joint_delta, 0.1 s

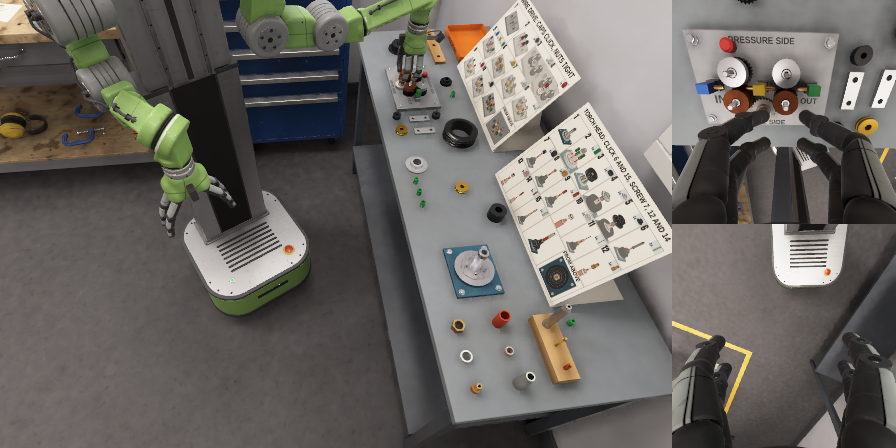R joints -8 -66 94 84 121 146 39, 330 -160 966, 0 0 -100, 0 100 0, 126, tips 18 -74 147, 18 74 147, -18 74 147, -18 -74 147. L joints 84 -12 77 33 43 -125 113, 124 628 894, -1 -3 -100, 89 -45 0, 32, tips 19 24 147, 18 -24 147, -18 -24 147, -18 24 147. Torso joints 751. Base. Camera 953 -222 1761, -45 32 -83, 55 83 2

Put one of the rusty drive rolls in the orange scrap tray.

Ri500500500m500500500 L499501493501495507497501t500500500i500500500m500500500r500500500 B500500500
